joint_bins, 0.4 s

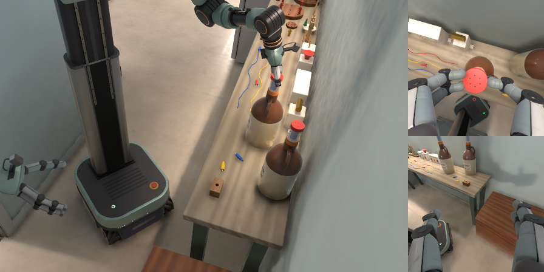R joints 6 40 70 102 -77 -6, 502 -343 278, 33 81 -48, 93 -36 4, 126, tips 0 -75 146, 12 74 147, -12 74 147. L joints 13 27 102 8 -106 139, 497 438 316, 14 32 -94, 77 -63 -10, 34, tips 0 26 129, 12 -24 131, -12 -26 130. Torso joints 916. Base. Camera 1096 -391 1028, -52 45 -73, 59 81 8

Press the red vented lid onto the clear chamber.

127 129 128 129 128 127 255 128 128 128 128 128 128 128 128 128 129 129 134 129 124 129 74 128 150 140 128 108 138 128 109 137 128 128 128 128
